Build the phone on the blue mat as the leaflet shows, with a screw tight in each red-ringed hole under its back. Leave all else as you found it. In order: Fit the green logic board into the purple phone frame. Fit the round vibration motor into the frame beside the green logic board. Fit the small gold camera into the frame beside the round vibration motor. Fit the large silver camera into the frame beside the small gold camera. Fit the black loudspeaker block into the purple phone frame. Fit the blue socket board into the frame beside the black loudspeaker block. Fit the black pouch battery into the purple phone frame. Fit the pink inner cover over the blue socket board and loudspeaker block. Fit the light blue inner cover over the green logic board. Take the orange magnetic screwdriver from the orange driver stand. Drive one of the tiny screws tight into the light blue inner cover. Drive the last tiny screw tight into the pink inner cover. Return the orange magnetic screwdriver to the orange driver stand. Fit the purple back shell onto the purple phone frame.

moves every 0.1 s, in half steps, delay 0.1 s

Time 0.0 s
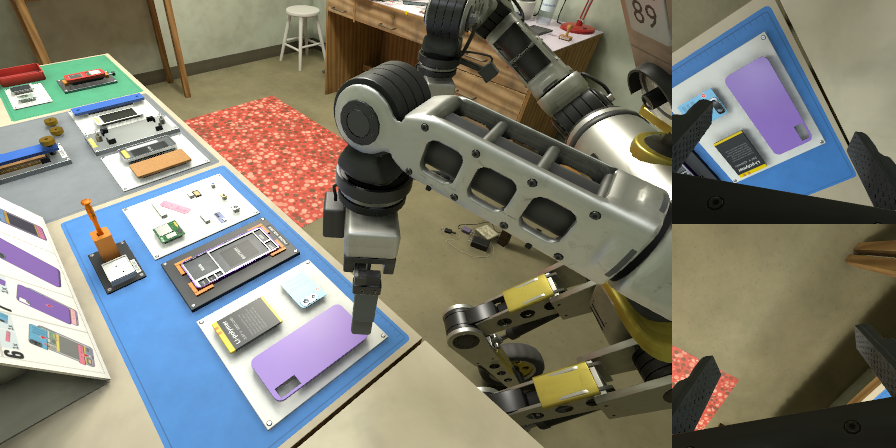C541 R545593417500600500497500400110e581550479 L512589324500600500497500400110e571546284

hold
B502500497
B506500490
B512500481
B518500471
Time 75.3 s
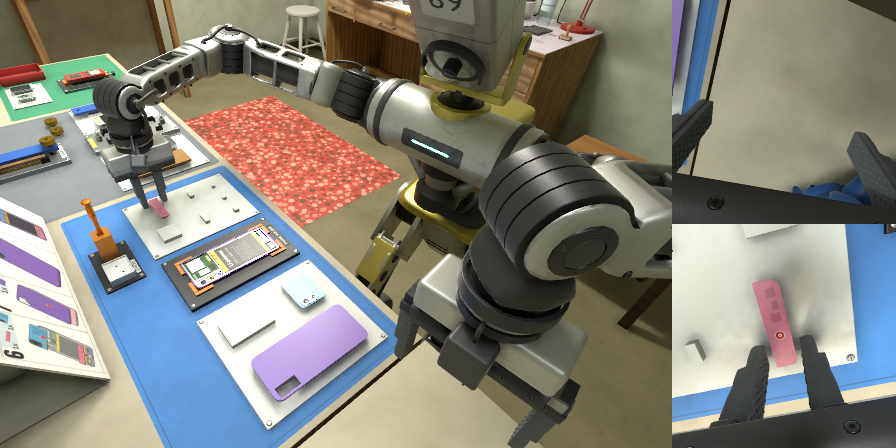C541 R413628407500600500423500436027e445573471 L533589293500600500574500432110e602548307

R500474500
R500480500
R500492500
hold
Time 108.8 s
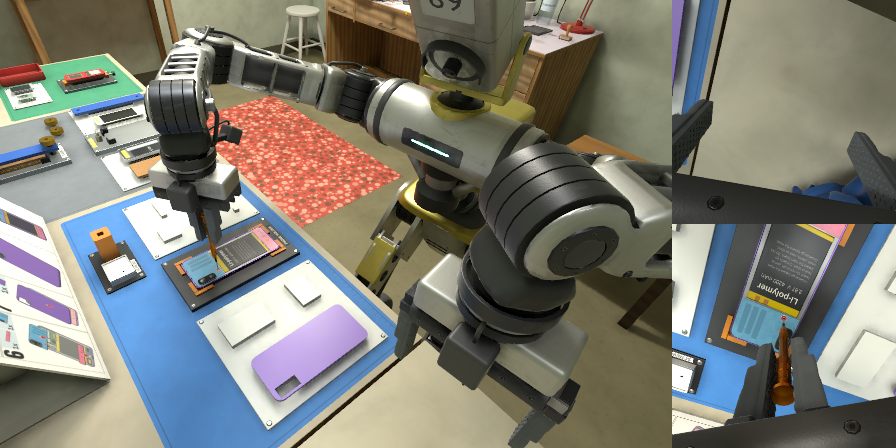C541 R455609362500600500597500476013e444563432 L533589293500600500574500432110e602548307

R500506500
hold
hold
R500504500500548500500
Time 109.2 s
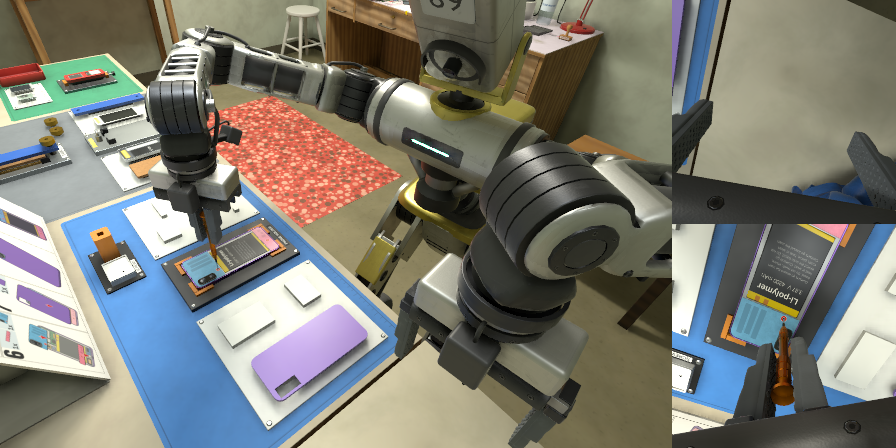C541 R455609362500600500597500477013e444564432 L533589293500600500574500432110e602548307

R498504500500594500500
R498504500500608500500e505484503
R498504500500610500500
R500504502500612500500
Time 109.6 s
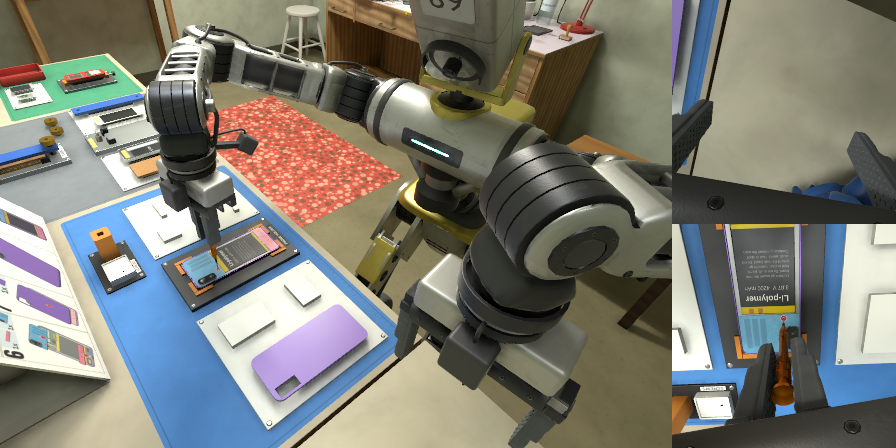C541 R455609362500600500571500429013e444562433 L533589293500600500574500432110e602548307

R500504502500612500500
R500504502500610500500e505486503
R500504502500610500500
R500504502500610500500
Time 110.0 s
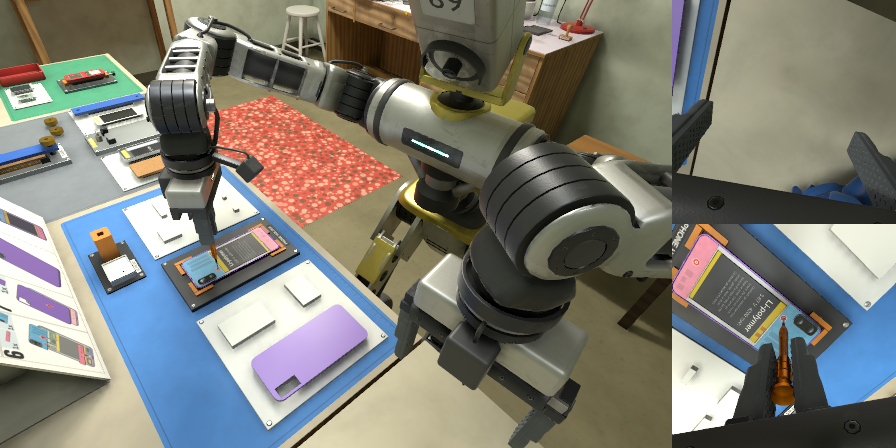C541 R455609362500600500495500400013e445559433 L533589293500600500574500432110e602548307

R500504500500610500500e506484501
R502504500500612500500
R502504500500612500500
R500504502500610500500e508482500
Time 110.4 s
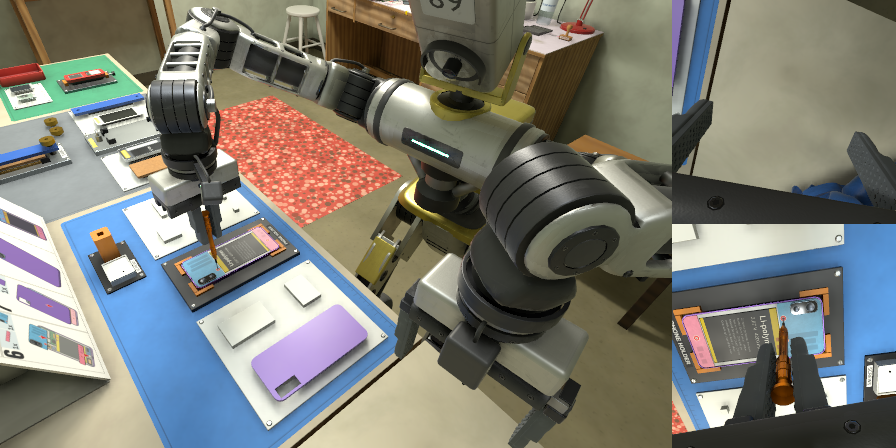C541 R455609362500600500422500437013e446556434 L533589293500600500574500432110e602548307

R500504502500610500500
R502504500500610500500
R502504500500610500500
R502504500500610500500e512478498
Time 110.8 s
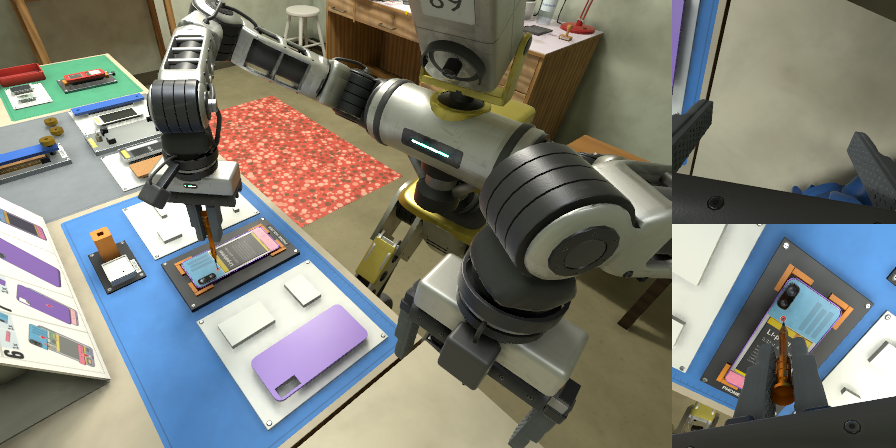C541 R455609362500600500401500516013e448552434 L533589293500600500574500432110e602548307

R502504500500610500500
R500504500500610500500
R500504500500610498500
R500504498500612498500e515476495
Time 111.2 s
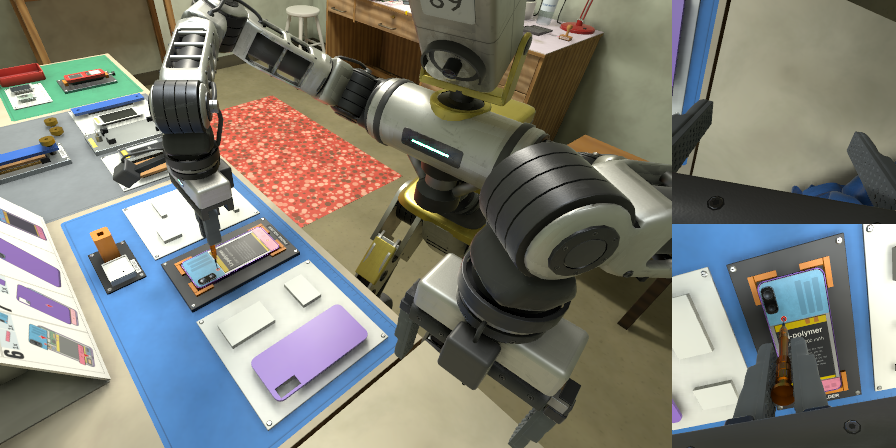C541 R456609362500600500445500584013e450548434 L533589293500600500574500432110e602548307

R502504498502612500500
R500504498502610500500e509488494
R500504500500610500500
R500504500500610500500
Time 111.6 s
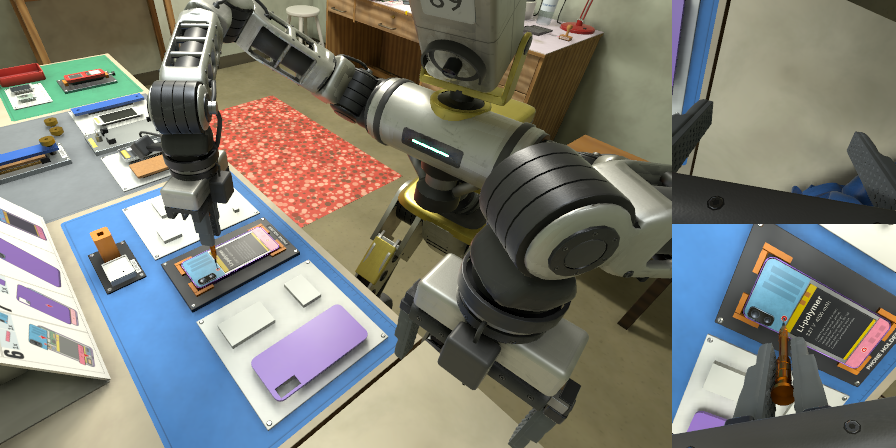C541 R456609362500600500516500599013e453544433 L533589293500600500574500432110e602548307

R500504500500602500500
R500500500500564500500
R500496500500516500500
R500496500500458500500
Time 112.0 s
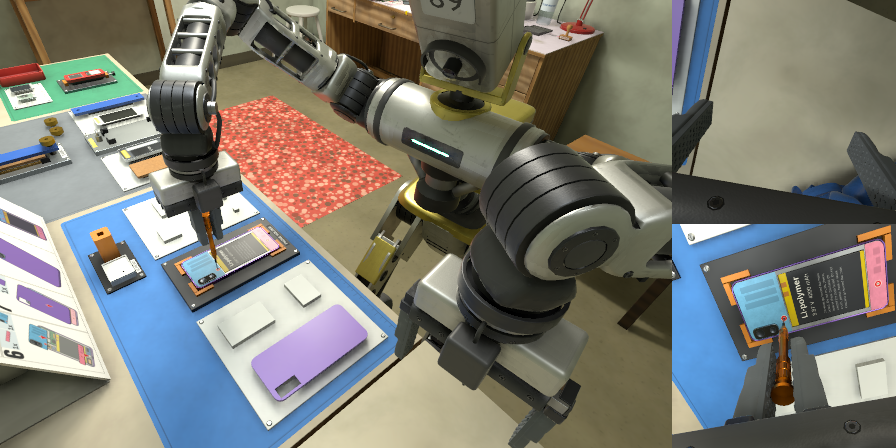C541 R455609362500600500581500558013e456540433 L533589293500600500574500432110e602548307

R500496502500412500500
R500498502502394500500
R502498500502392500500
R500500500500390500500
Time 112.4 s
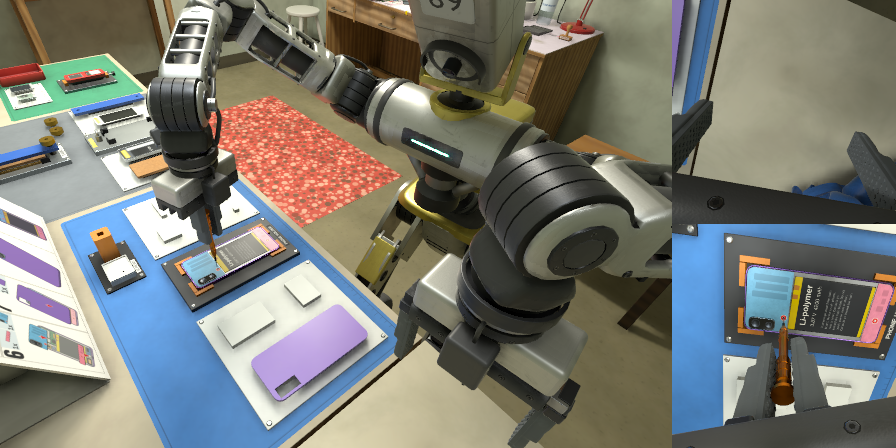C541 R456608362500600500540500592013e453544433 L533589293500600500574500432110e602548307

R498500502498390500500
R498500502500392500500
R500500500500392500500e492516500
R500500500500390500500
